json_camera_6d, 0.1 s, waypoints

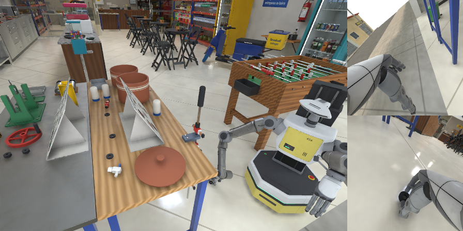R 368 661 1718, -18 88 45, -57 -46 68, 15, tips 16 30 122, 17 75 124, 7 47 75, -11 45 66. L 658 408 826, -3 84 54, 70 -37 61, 104, tips 9 10 133, 25 -112 135, 7 -113 135, -11 -113 131. Base. Camera 1481, 4 -84 -54
{"right": {"position": [0.368, 0.661, 1.718], "rotation": [-0.800, 0.132, -0.585, -0.571, -0.464, 0.677], "gripper": 0.015, "thumb": [0.016, 0.030, 0.122], "index": [0.017, 0.075, 0.124], "middle": [0.007, 0.047, 0.075], "ring": [-0.011, 0.045, 0.066]}, "left": {"position": [0.658, 0.408, 0.826], "rotation": [-0.716, -0.401, 0.572, 0.697, -0.370, 0.614], "gripper": 0.104, "thumb": [0.009, 0.010, 0.133], "index": [0.025, -0.112, 0.135], "middle": [0.007, -0.113, 0.135], "ring": [-0.011, -0.113, 0.131]}, "base": [0.000, 0.000, 0.000]}

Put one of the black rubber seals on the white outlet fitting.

{"right": {"position": [0.369, 0.658, 1.716], "rotation": [-0.802, 0.133, -0.582, -0.569, -0.465, 0.678], "gripper": 0.013, "thumb": [0.016, 0.031, 0.122], "index": [0.017, 0.073, 0.123], "middle": [0.007, 0.047, 0.074], "ring": [-0.011, 0.045, 0.066]}, "left": {"position": [0.658, 0.408, 0.826], "rotation": [-0.716, -0.402, 0.571, 0.697, -0.369, 0.614], "gripper": 0.104, "thumb": [0.009, 0.010, 0.133], "index": [0.025, -0.112, 0.135], "middle": [0.007, -0.113, 0.135], "ring": [-0.011, -0.113, 0.131]}, "base": [0.000, 0.001, 0.000]}
